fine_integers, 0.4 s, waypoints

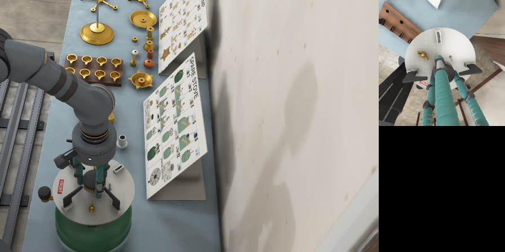R 505 -57 288, 0 0 -100, 99 -14 0, 55. Camera 568 -783 1391, 13 64 -76, 99 -3 15
50522,-5737,28818,23648,20629,-29,5533

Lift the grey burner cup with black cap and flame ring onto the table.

51636,-3335,36340,24049,20248,-52,4611
